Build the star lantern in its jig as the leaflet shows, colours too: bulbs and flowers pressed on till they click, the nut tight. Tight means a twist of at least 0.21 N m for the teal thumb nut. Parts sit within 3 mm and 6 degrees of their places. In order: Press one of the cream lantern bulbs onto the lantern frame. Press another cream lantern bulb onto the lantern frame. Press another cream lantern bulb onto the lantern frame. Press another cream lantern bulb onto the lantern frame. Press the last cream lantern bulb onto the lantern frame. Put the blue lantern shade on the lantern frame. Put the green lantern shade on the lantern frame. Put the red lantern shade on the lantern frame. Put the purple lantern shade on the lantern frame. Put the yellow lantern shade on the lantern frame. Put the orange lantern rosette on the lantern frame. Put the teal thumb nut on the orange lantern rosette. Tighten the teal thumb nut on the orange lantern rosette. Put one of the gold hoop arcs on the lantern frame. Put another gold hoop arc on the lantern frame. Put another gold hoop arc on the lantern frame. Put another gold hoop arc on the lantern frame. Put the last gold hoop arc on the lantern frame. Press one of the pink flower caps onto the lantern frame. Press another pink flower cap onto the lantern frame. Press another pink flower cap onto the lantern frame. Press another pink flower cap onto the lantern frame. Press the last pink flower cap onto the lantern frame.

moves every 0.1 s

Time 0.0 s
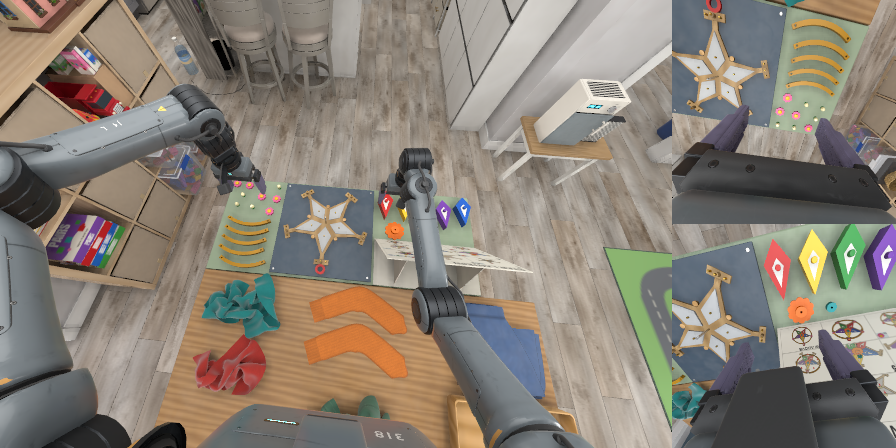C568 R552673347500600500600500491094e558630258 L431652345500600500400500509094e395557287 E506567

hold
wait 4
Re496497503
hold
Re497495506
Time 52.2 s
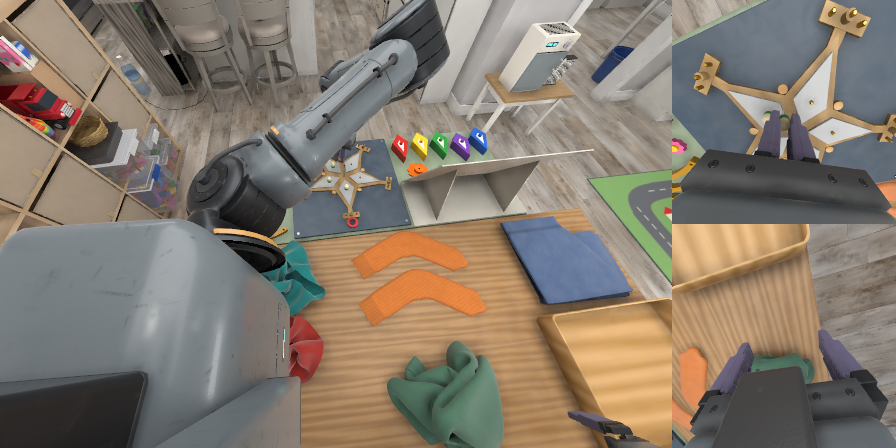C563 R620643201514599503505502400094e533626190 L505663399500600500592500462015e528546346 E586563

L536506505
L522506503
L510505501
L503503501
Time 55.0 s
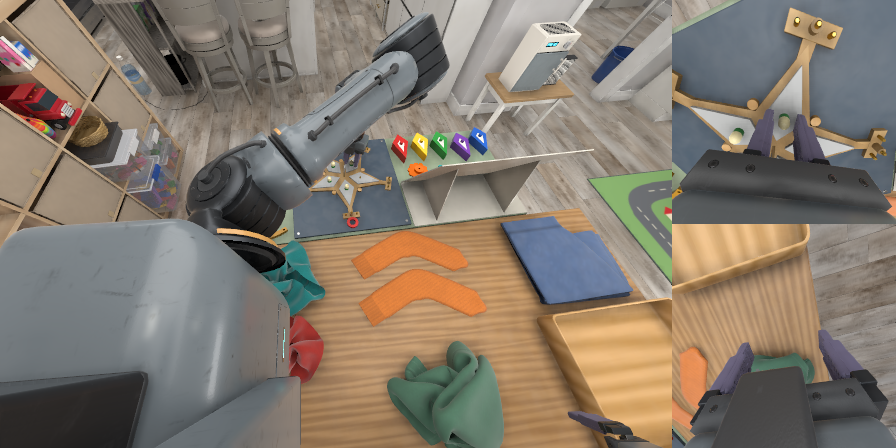C563 R619643201514599503505502400094e533626190 L516669401500600500592500462030e529550345 E586563

L497483501
L489485503500501500500
L477489506500502500500
L464495509499504500500e486499515
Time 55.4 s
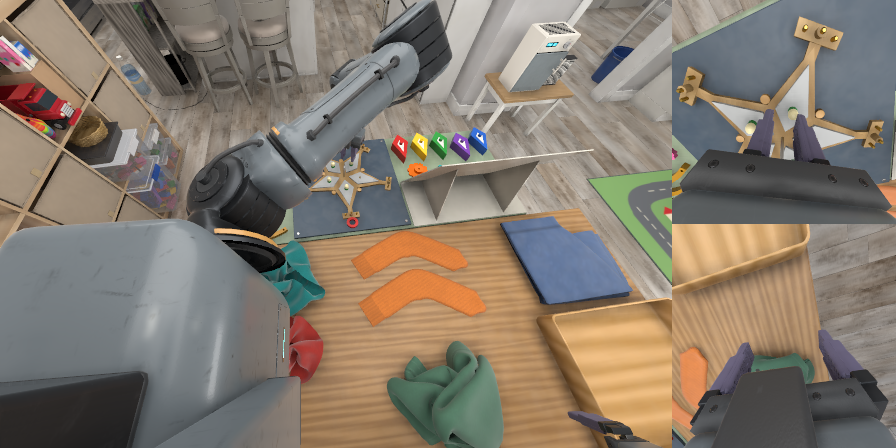C563 R620643201514599503505502400094e533626190 L512663402500600500592500460030e528547345 E586563

L455499512499505500500
L450500513500505500500
L449501513500505500500
L449502513500505500500
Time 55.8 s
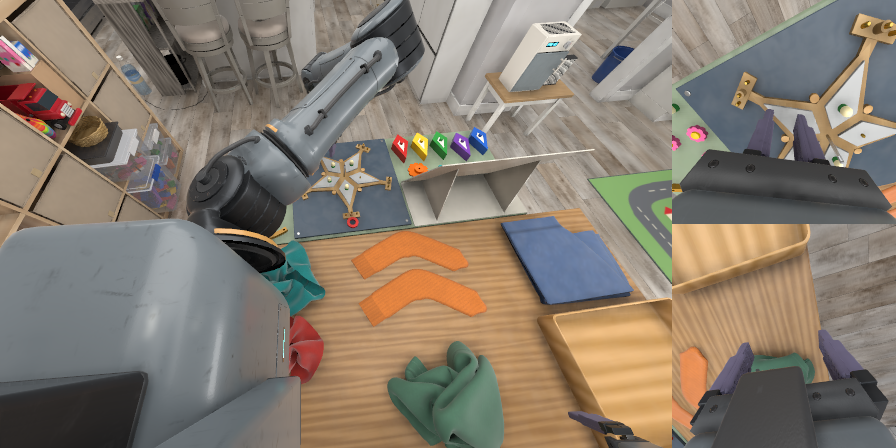C563 R620643201514599503505502400094e533626190 L490662408500600500588500453030e520549355 E586563

L449503514500505500500
L449505514500505500500
L449506513500505500500
L450506513501505500500
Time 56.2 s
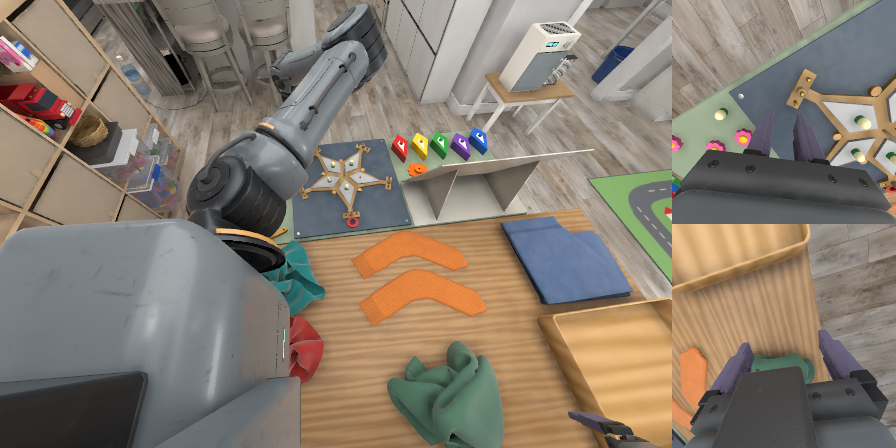C563 R619643201514599503505502400094e533626190 L467664414500600499584500446030e507555365 E586563

L450506513501505500500
L453505512500505500500
L459505511500504500500
L473504507500503500500
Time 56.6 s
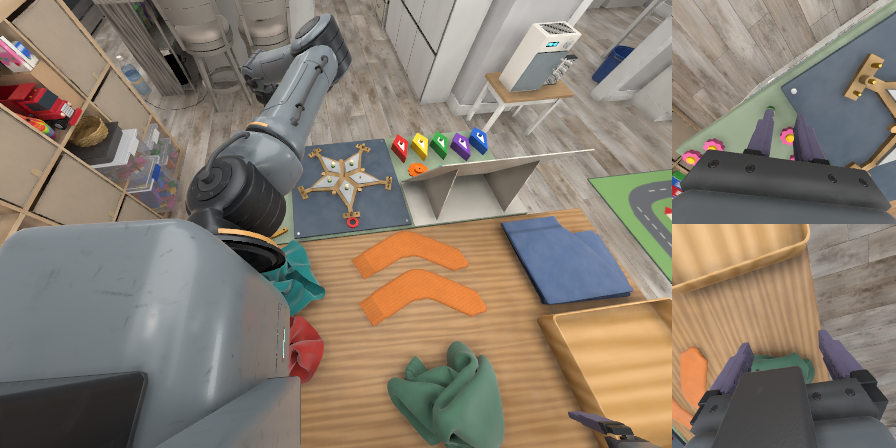C563 R619643201514599503505502400094e533626190 L449666419500600500581500441030e492561372 E586563

L486502504
L495501502
hold
hold
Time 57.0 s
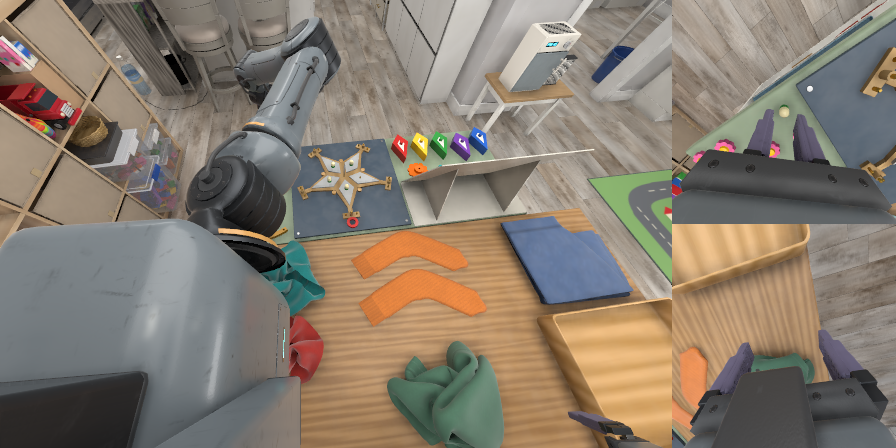C563 R619643201514599503505502400094e533626190 L443667421500600500579500439030e488562374 E586563

L500506500
L500512500
L500516499
L500517500
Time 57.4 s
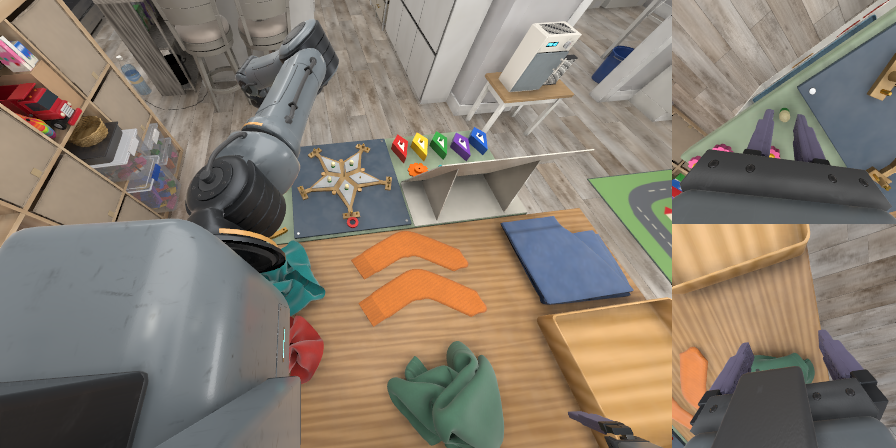C563 R619643201514599503505502400094e533626190 L443670421500600500580500439030e487563374 E586563

L501514500
L500509500
L500504500
L500501500
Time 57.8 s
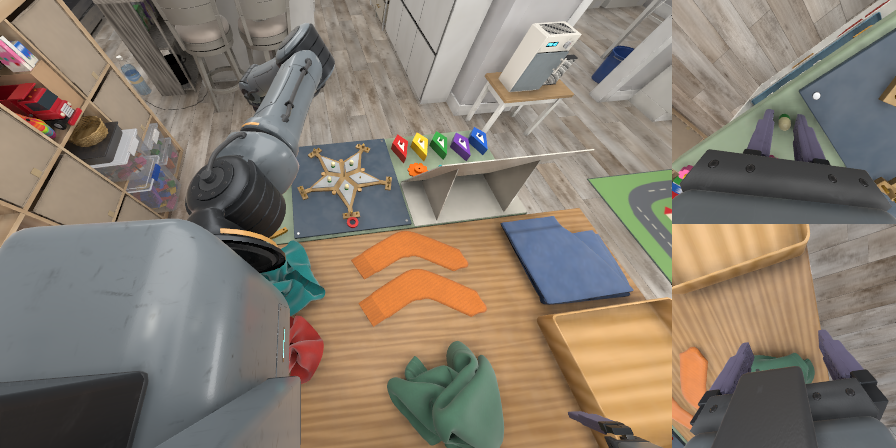C563 R619643201514599503505502400094e533626190 L443676420500600500580500439030e485565375 E586563

hold
hold
L500500500500501500470
hold
hold
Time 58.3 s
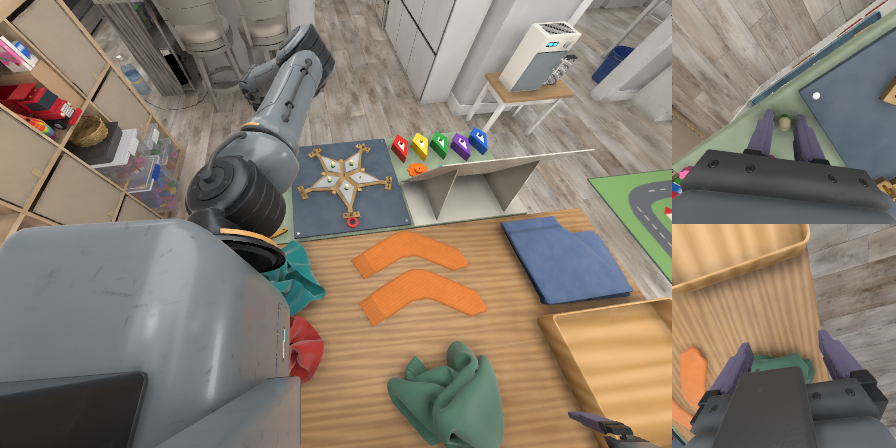C563 R619643201514599503505502400094e533626190 L443676420500600500579500439030e485565375 E586563

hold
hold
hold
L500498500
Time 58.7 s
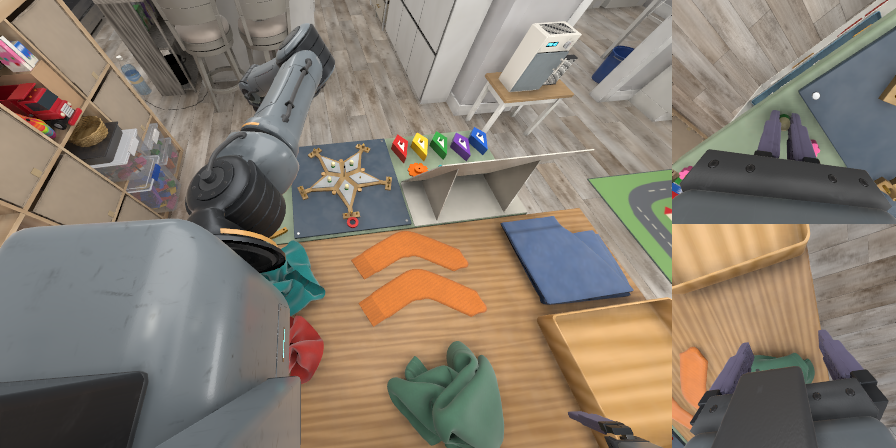C563 R619643201514599503505502400094e533626190 L443676420500600500579500439015e485565375 E586563

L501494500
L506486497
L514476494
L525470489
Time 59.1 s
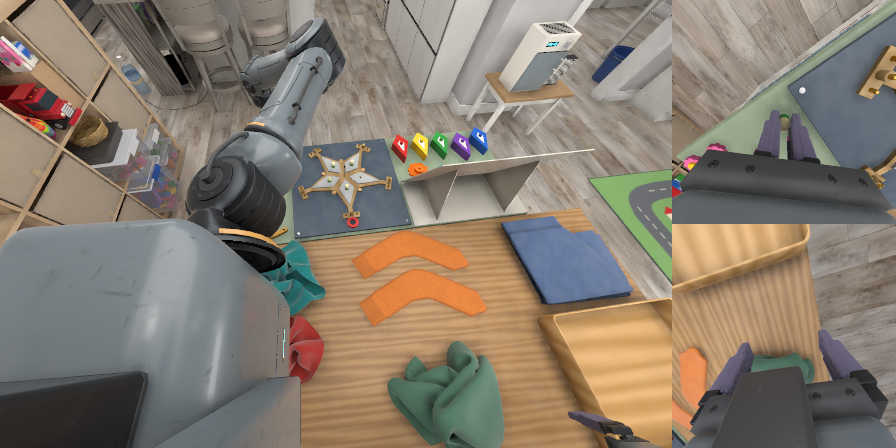C563 R619643201514599503505502400094e533626190 L448668419500600500579500439016e491562373 E586563

L535468485
L541469482
L543470481
L543476481
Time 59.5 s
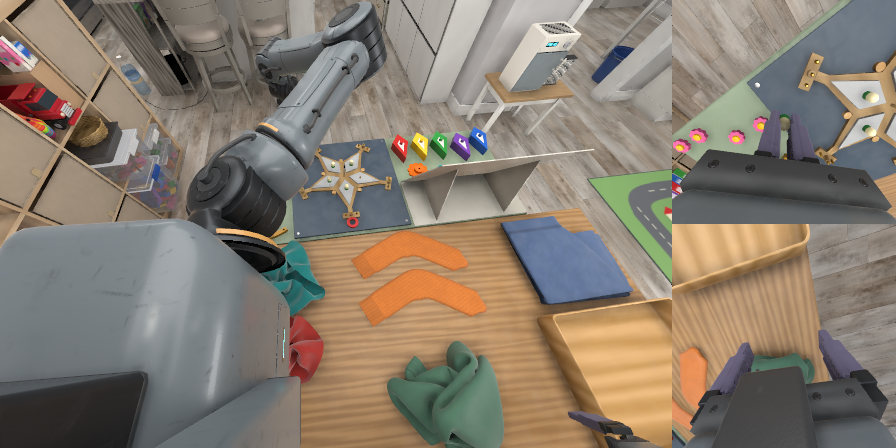C563 R620643201514599503505502400094e533626190 L465654411500600500579500439015e509553364 E586563

L543486481
L543494480
L543499480500499500500
L543500481
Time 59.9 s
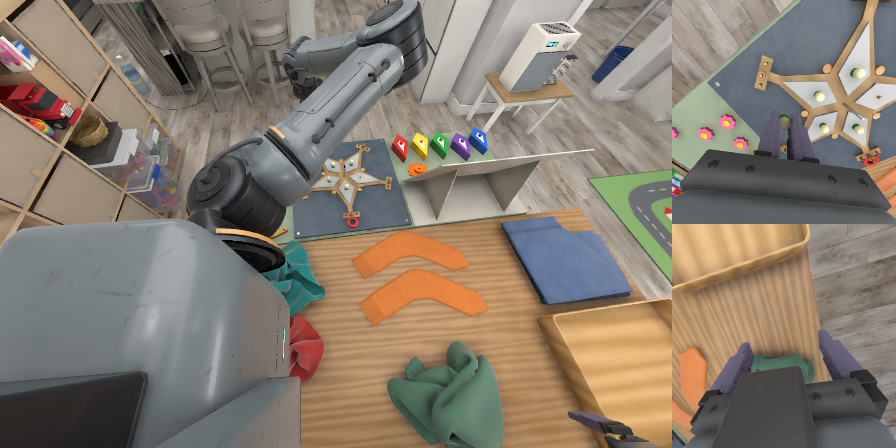C563 R619643201514599503505502400094e533626190 L484652402500600500580500439015e523549351 E586563

L543500481
L543500481e520491473
L543501481
L543503482
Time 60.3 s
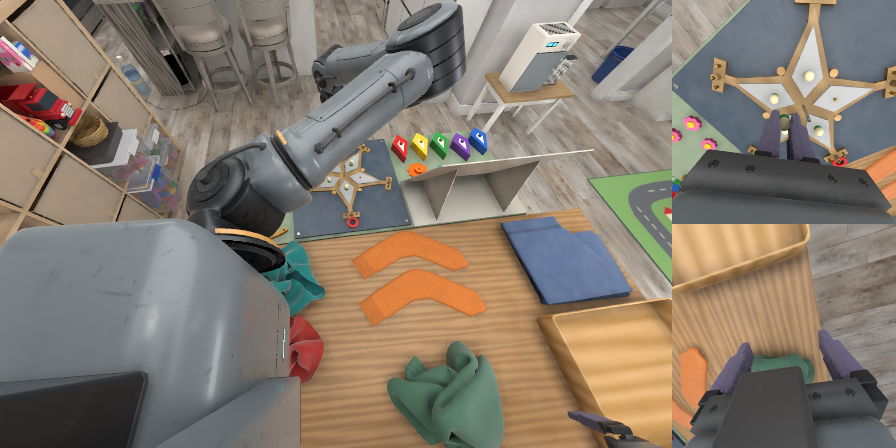C563 R620643201514599503505502400094e533626190 L501652395500600500580500439015e533545339 E586563

L542506481
L541509481
L538512483
L529513488
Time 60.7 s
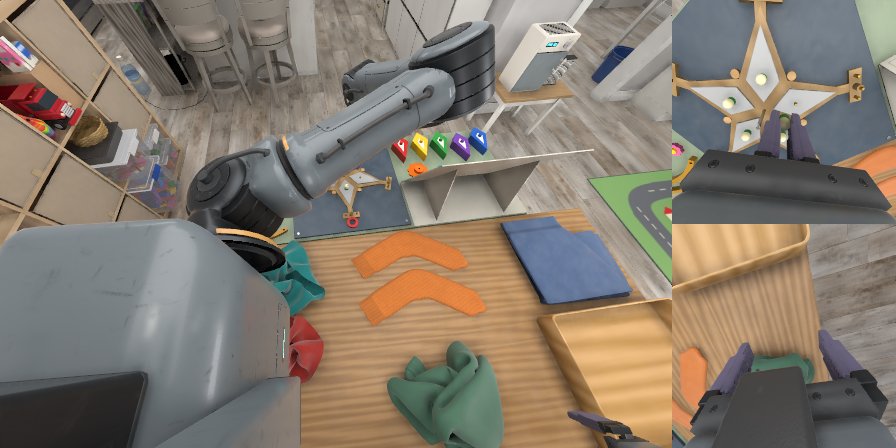C563 R620643201514599503505502400094e533626190 L520657386500600500580500439015e539546328 E586563

L517512493
L508512497
L503512499
L500512499
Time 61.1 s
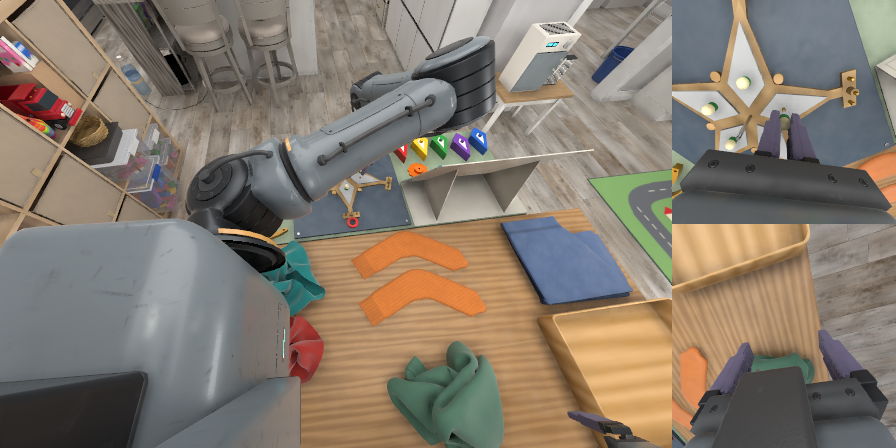C563 R619643201514599503505502400094e533626190 L524662384500600500580500439015e541549326 E586563

L499512500
L500510500
L500506500
hold
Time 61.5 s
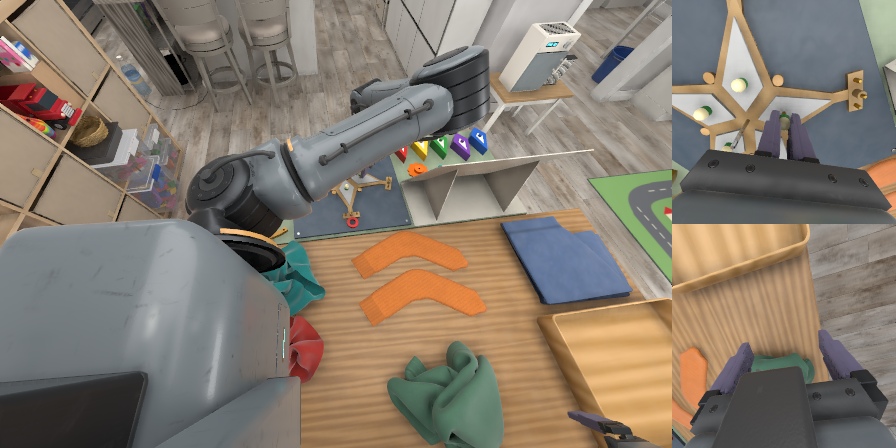C563 R620643201514599503505502400094e533626190 L523666384500600500580500439015e541552327 E586563

hold
L500500500
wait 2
L500501500
L500504501
L500506501
L500506500
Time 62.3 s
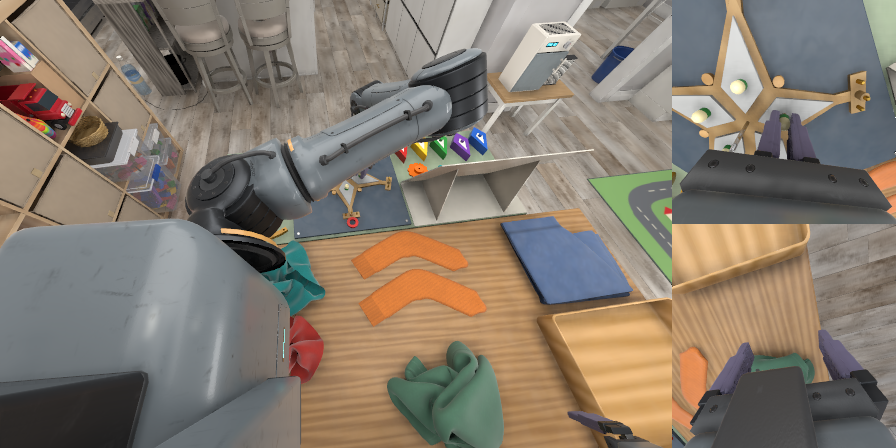C563 R619643201514599503505502400094e533626190 L523667385500600500580500439015e541553328 E586563

L501505500
L501505500
L500506500
L500506500
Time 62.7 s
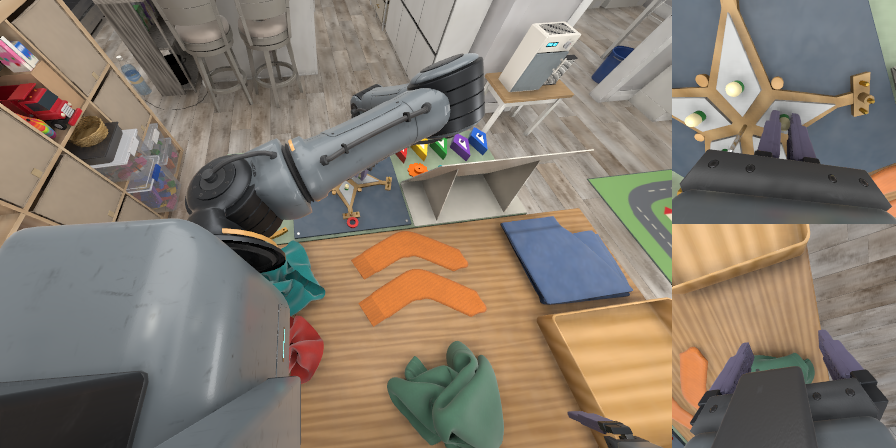C563 R619643201514599503505502400094e533626190 L524670384500600500580500439015e541555328 E586563

L500505500
L500504500
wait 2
L500502500500500500515
L500501500
L500500500
hold
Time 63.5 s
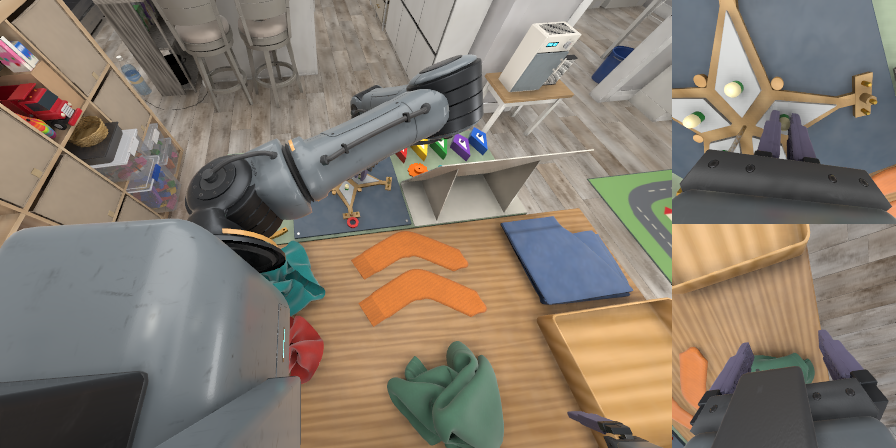C563 R619644201514599503505502400094e533626190 L524670384500600500580500439015e541555328 E586563

L500497500
L500492500
L500483501
L499475503500499500500e497480497
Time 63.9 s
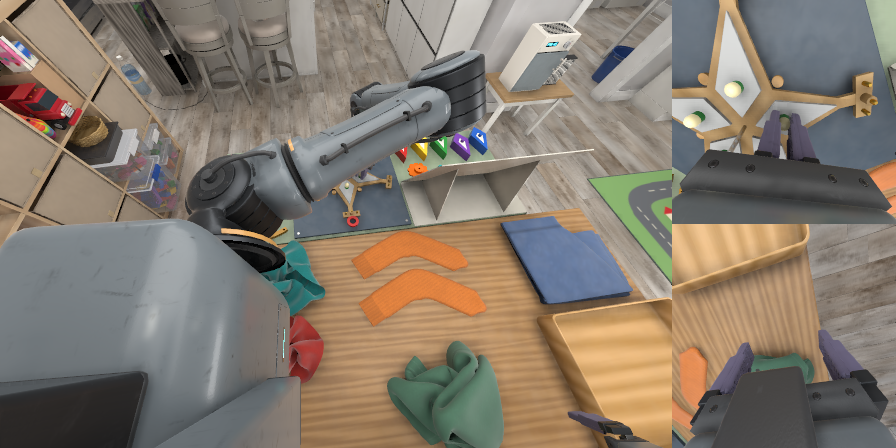C563 R619643201514599503505502400094e533626190 L523667384500600500580500439019e541553328 E586563

L496473509500495500500
L491476517500491500500
L486483526500487500500
L483491533500483500500
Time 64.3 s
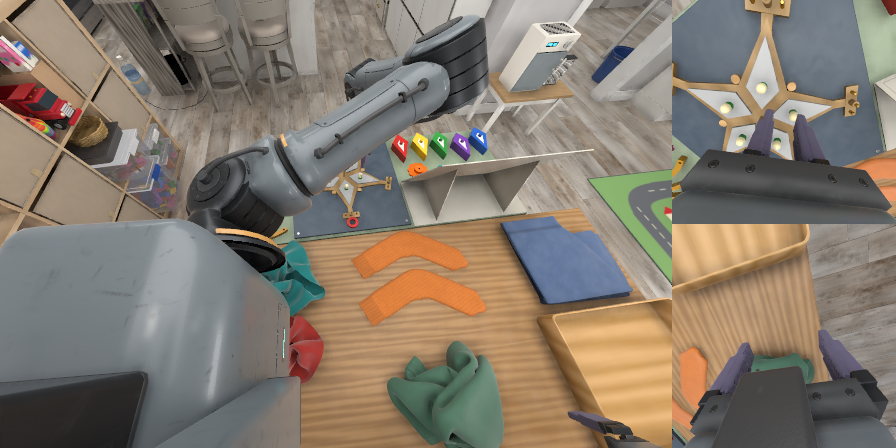C563 R620643201514599503505502400094e533626190 L520656392500600500587500450030e537545332 E586563

L482497537500481500500
L482500538500481500500
L481500538500481500500
L481500537500481500500
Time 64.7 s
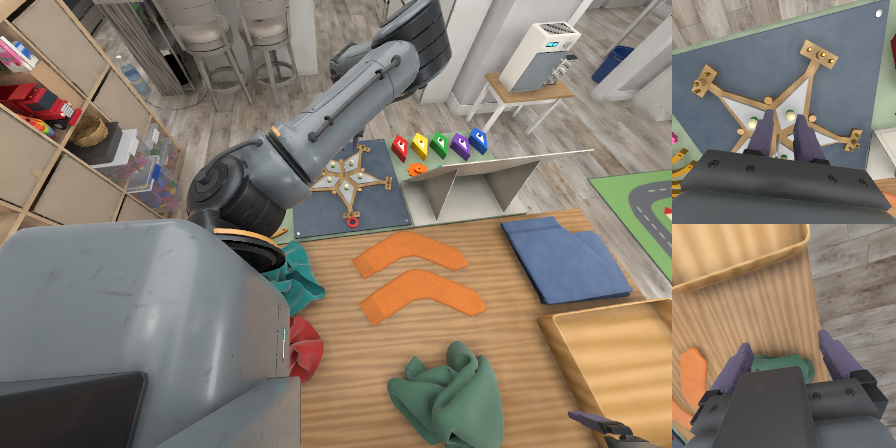C563 R619643201514599503505502400094e533626190 L512656408500600500597500477030e527546347 E586563

L481501537500481500500
L482502537500480500500
L482503538501480500500
L481505538501481500500
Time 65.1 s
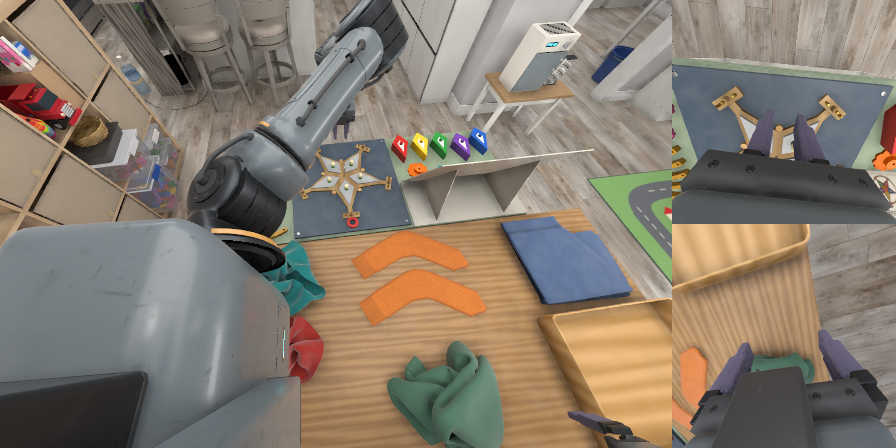C563 R619643201514599503505502400094e533626190 L504656425500600500600500507030e513549360 E586563

L482505537500481500500
L482504537500481500500
L483504534501483500500
L485505530501485500500
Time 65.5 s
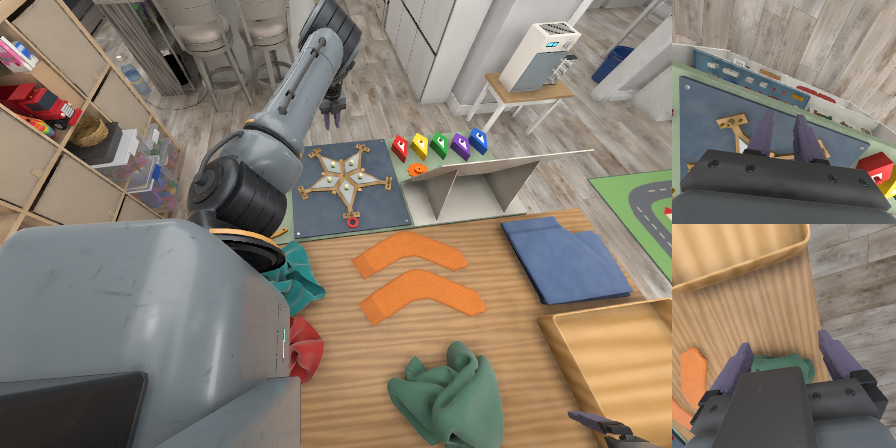C563 R619643201514599503505502400094e533626190 L496658441500600500594500535030e496555370 E586563

L491503520500489500500
L494501511500494500500
L499500505501498499500
hold
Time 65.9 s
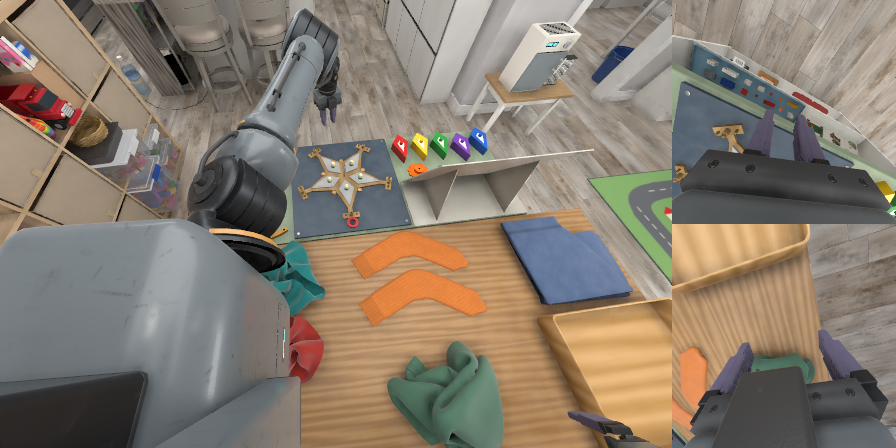C563 R620643201514599503505502400094e533626190 L493659447500600500589500545030e488559373 E586563

hold
hold
hold
B505501497
B514503492
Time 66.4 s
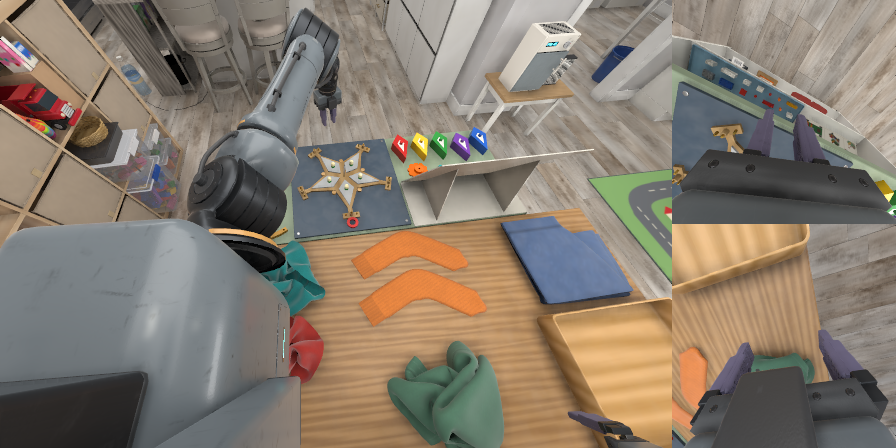C563 R619644200514599503504502400094e533626190 L494659447500600500589500545030e489559373 E586563

L502500500 B525506487
L504499501500500500500 B535509482
B543510477
B550511473
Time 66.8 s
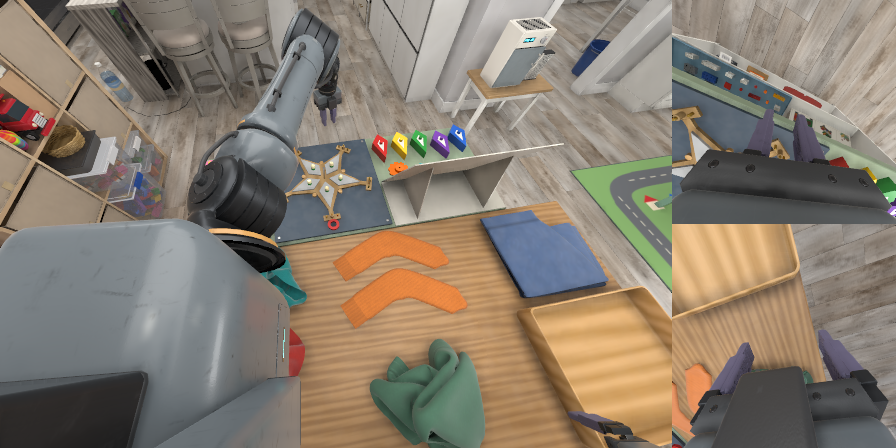C562 R619641206514599503505502400094e534624196 L492657452500600500589500545030e491557379 E586563

L501501499 B556513469
B561514467
B564514465
B565514465
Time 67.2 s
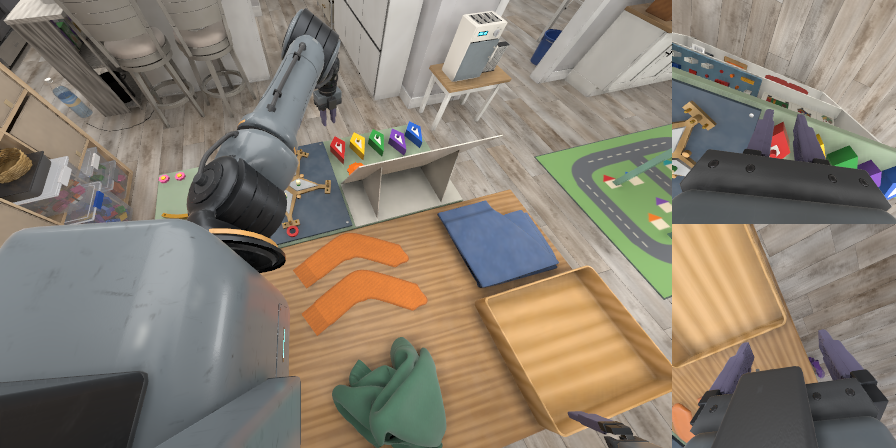C563 R624639200514599503504502400094e538621190 L500655447500600500590500544030e494555374 E586563

B564514465
B562514466
B559513468
B554512471
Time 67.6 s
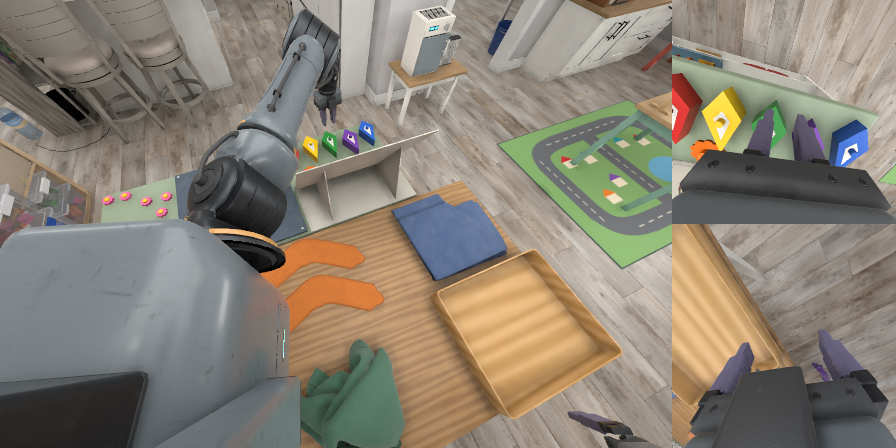C563 R624642202514599503504502400094e537625192 L498658449500600500589500545030e493558375 E586563

B547510474
B540509478
B531507483
B519504488
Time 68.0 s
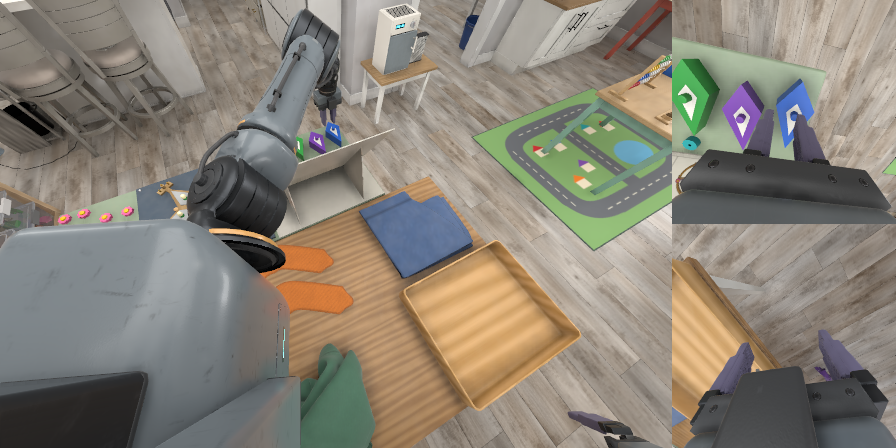C563 R619640207514599503505502400094e532623196 L492656452500600500589500545030e487557379 E586563

B506501494
hold
hold
hold
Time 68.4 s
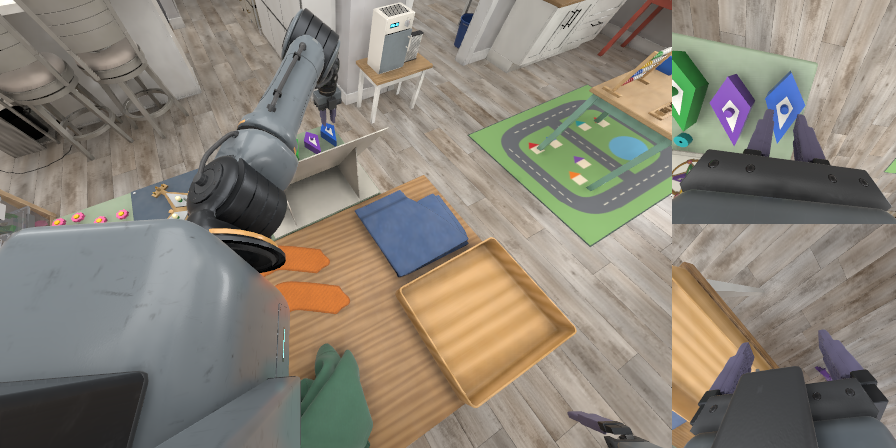C563 R620643201514599502504502400094e533625191 L496659448500600500590500544030e491559375 E586563

hold
hold
hold
hold
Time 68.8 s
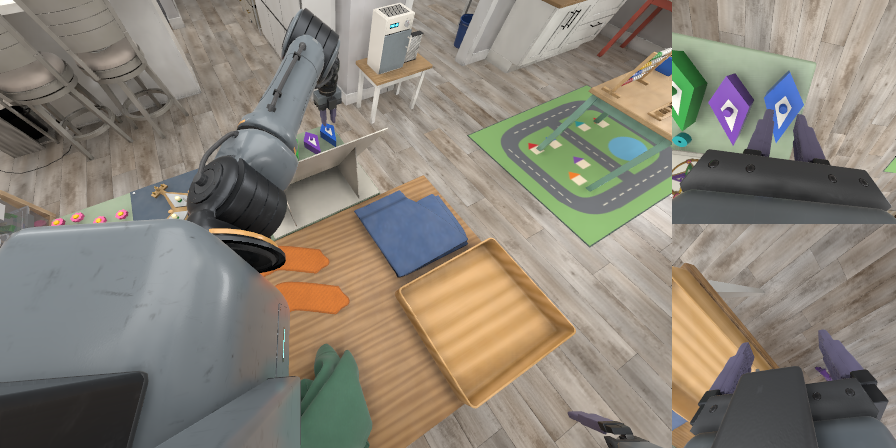C563 R620643201514599502503502400094e533625191 L496659448500600500590500544030e491559375 E586563

hold
L498506501
L496512502
L497515501
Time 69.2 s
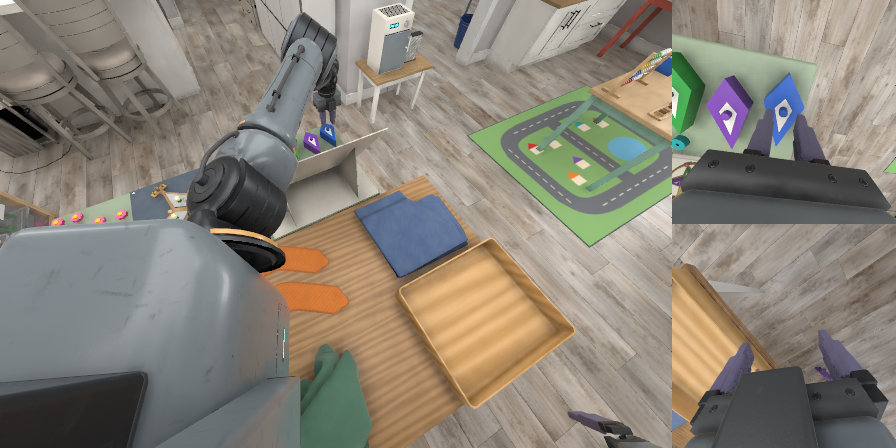C563 R620643201514599503504502400094e533626191 L496661449500600500590500544030e489561376 E586563

L500515500
L500513501
L500509501
L499504500
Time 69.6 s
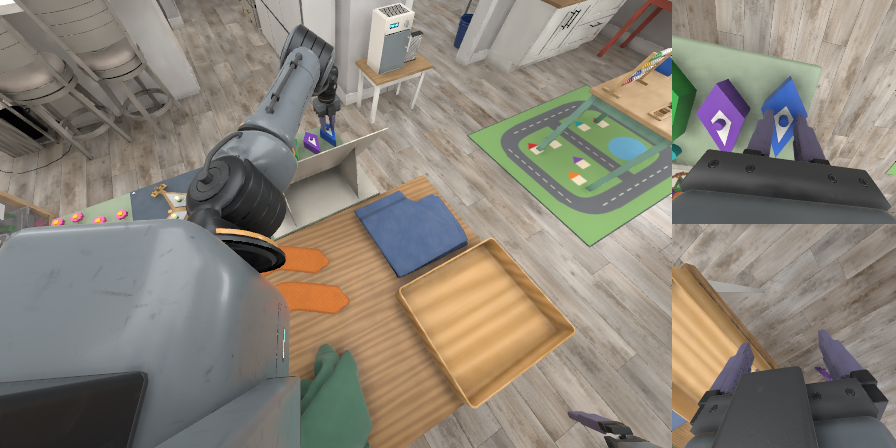C563 R620643201514599502503502400094e533625191 L495667449500600500590500544030e488565376 E586563

L500501500
hold
hold
L500500500500500500470
hold
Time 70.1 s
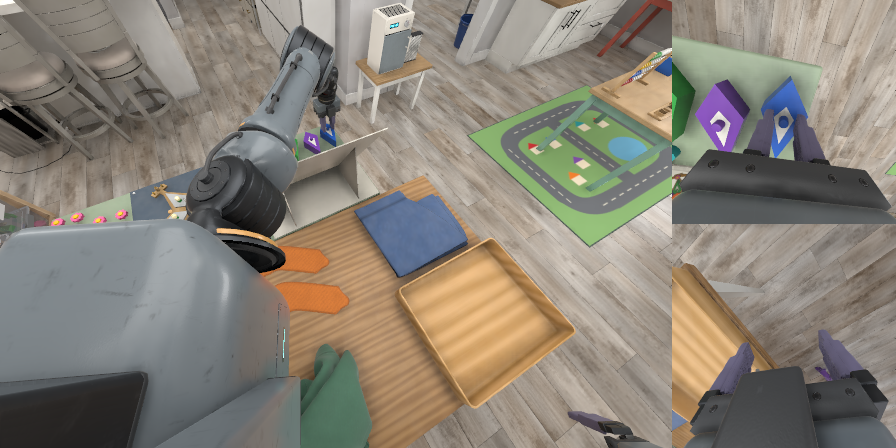C563 R620643201514599502504502400094e533625191 L495667449500600500590500544030e488565376 E586563

hold
hold
hold
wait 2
L500497500
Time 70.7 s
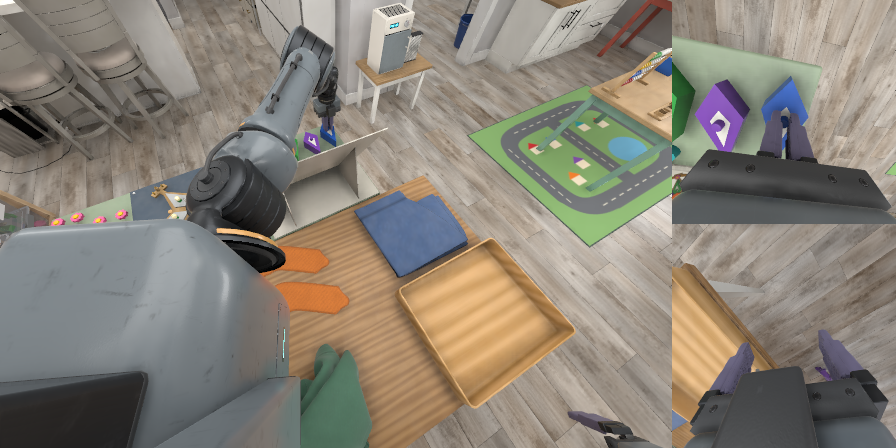C563 R620643201514599503504502400094e533625191 L496667449500600500590500544012e488565376 E586563

L499492499
L497483497500499500500
L493476493500497500500
L483474483499493500500
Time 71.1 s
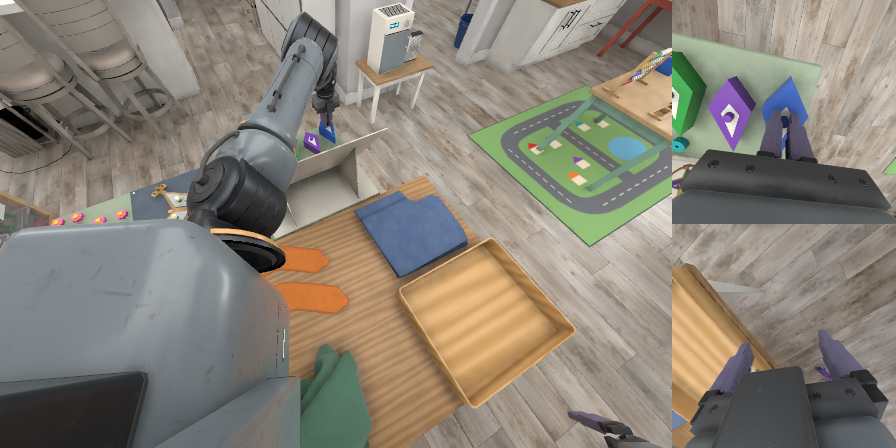C563 R620643201514599503504502400094e533625191 L494660448500600500589500546011e491559375 E586563

L472475474499490500500
L463482468500488501500
L460490464500486501500
L459496462499485500500
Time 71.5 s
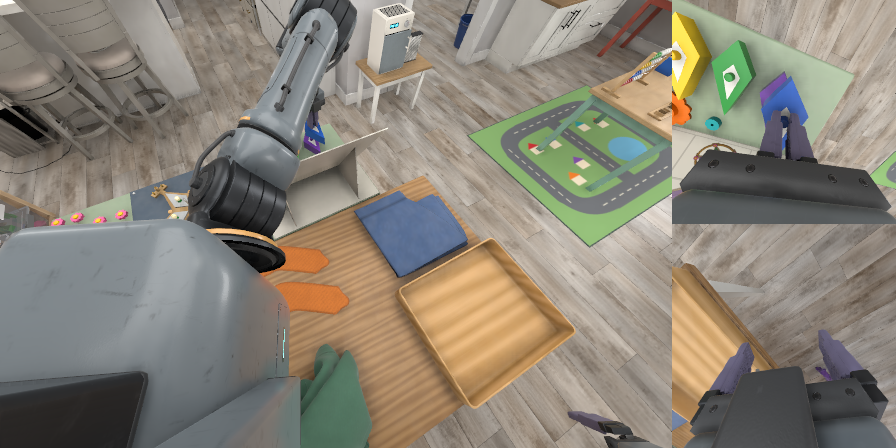C563 R620643201514599503504502400094e533625191 L479652435500600501579499561011e498545370 E586563

L460499463499486500500
L460501463499486500500
L460501463499486500500
L460500463499486500500
